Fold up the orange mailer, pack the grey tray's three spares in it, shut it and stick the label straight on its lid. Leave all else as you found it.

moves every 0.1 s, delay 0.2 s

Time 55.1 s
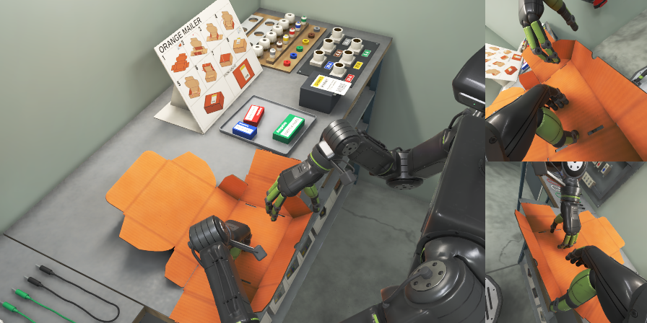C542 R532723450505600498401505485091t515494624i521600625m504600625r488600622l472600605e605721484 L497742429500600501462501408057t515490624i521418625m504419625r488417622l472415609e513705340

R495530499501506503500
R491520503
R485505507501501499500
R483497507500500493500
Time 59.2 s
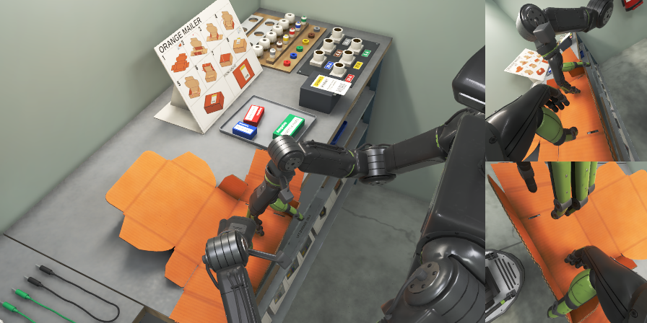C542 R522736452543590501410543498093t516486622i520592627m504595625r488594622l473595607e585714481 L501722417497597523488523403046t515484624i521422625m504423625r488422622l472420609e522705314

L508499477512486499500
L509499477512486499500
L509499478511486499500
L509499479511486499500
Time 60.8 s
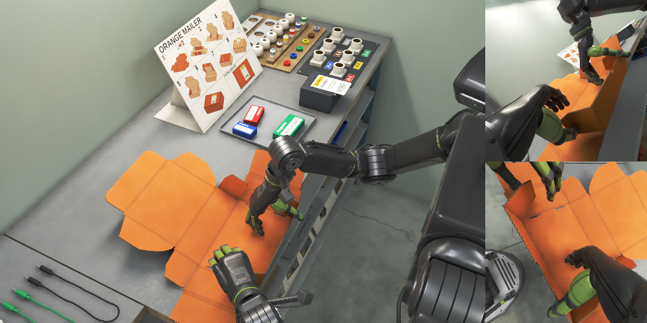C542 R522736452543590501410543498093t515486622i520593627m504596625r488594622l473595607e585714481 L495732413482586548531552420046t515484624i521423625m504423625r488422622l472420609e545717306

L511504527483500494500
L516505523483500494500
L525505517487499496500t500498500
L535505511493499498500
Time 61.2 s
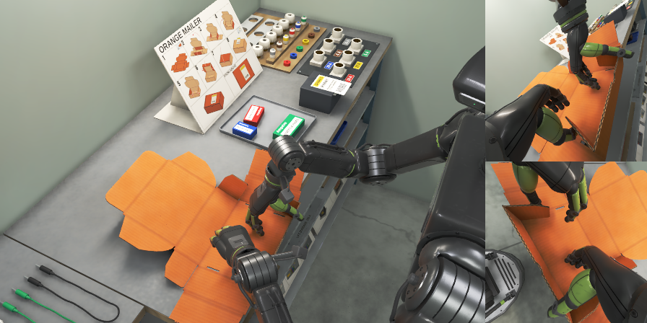C542 R522736452543590501410543498093t516486622i520593627m504596625r488594622l473595607e585714481 L497733426490596526535528410046t515484624i521423625m504423625r488422622l472420609e535721327

L529503506497500499500
Lt502499500
R503509501 L491495496
L475487490t503501501
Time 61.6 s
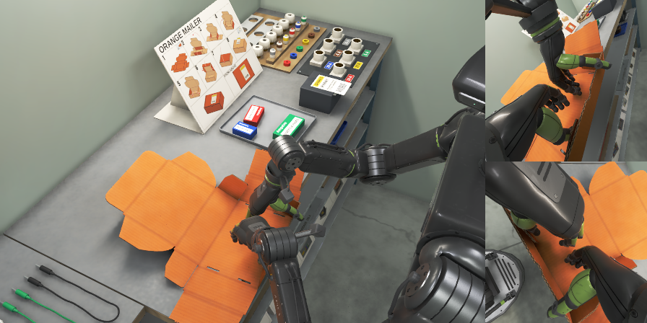C542 R522736452543590501410543498094t516485622i521593627m504596625r488594622l473595607e585714481 L510735431494599513536514408043t513482624i521423625m504423625r488422622l472420609e535723336

L469480483
L473475478t501501500
L479469482500501500500t500501499
L483463491501502501500t500502499i500498500m500498500r500499500l500499500
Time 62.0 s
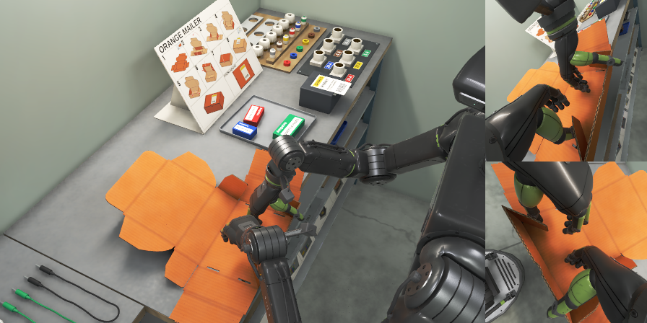C542 R522736452543590501410543498094t516485622i521593627m504596625r488594622l473595607e585714481 L500729425495599513536514408044t515483625i521423625m504423625r488422622l472420609e529718332

L483469496504505503500t499502500
L481483497507508505500t499503500i500497500m500497500r500497500l500498500
L479495495510510506500
L478501495511512507500e507501484
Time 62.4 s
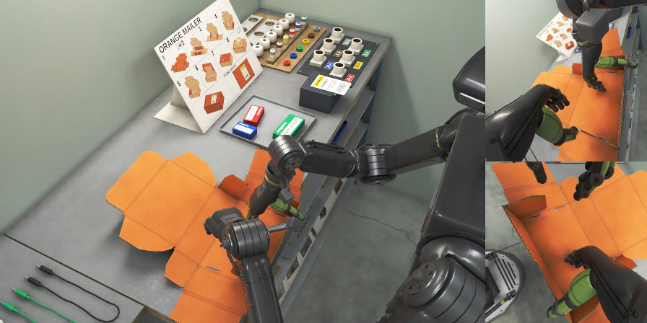C542 R522736452543590501410543498094t516485622i521593627m504596625r488594622l473595607e585714481 L493716421493598516532518407047t515484624i521422625m504422625r488422622l472419609e523713331

L484502496508508505500t500501500
L493501499503503502500
hold
hold
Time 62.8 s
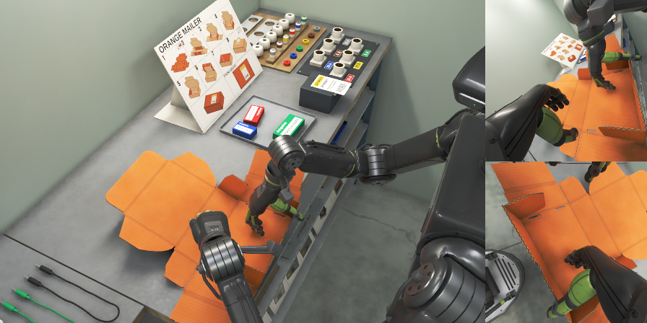C542 R522736452543590501410543498093t516485622i521592627m504596625r488594622l473595607e585714481 L485715419488594531517533407051t515486624i521420625m504420625r488420622l472418609e524713325

L500500501500500500500
hold
L498500500502502501500t500502500i500498500m500498500r500498500l500498500
L489501498506507504500
L481503495510511507500t500503500i500497500m500497500r500497500l500497500
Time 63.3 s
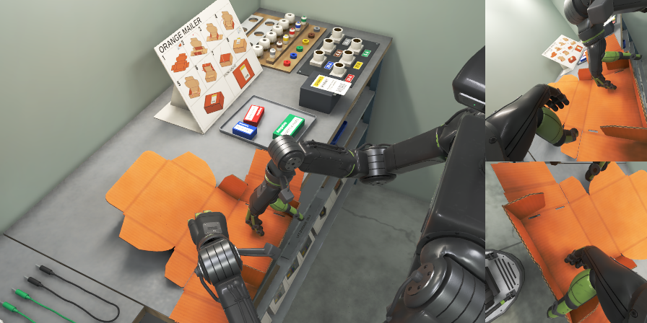C542 R522736452543590501410543498093t516485622i521593627m504596625r488594622l473595607e585714481 L484715419488594532515534407051t515487624i521420625m504420625r488419622l472418609e525713324

L477503494511512508500
L476503495512512508500t500503500i500497500m500497500r500497500l501497500
L475502495512512508500
L476503495511512508500t500503500i500497500m500497500r500497500
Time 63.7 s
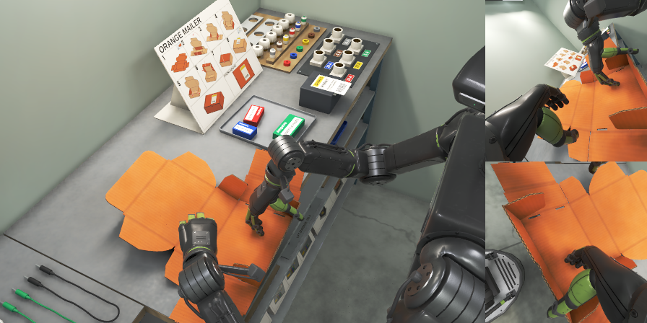C542 R522736452543590501410543498093t516485622i521593627m504596625r488594622l473595607e585714481 L476716417485587547497547412057t515489624i521417625m504417625r488416622l472414609e525713322

L476503495511513508500l500498500
L476503495511513508500t500503500i500497500m500497500r500497500l500499500
L476503496511512508500l500498499
L477505496511512508500t500503500i500497500m500497500r500497500l500497499
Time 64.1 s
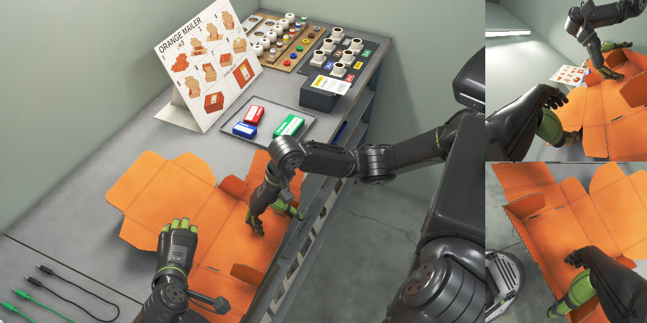C542 R522736452543590501410543498093t516485622i521593627m504596625r488594622l473595607e585714481 L467717415485577562478559422063t515492624i521414625m504414625r488414622l473412609e524713327

L479511496509511507500l500497499
L484520499507508505500l500499500
L492535503504504503500
L500542508
